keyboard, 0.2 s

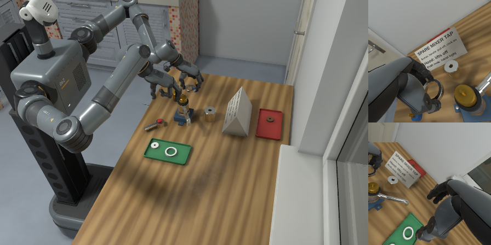R -105 799 975, 0 100 0, 100 0 -8, 72, tips 17 2 124, 28 91 125, 6 91 125, -13 40 67. L -4 931 1203, 0 100 0, -100 0 0, 45, tips 17 -15 124, 26 -77 125, 6 -75 124, -14 -43 56. Base. Camera 1077, -3 70 72, 100 4 0

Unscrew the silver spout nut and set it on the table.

R> d14 f23 w37 q2 l1 L> d19 f32 w29 e5 x15
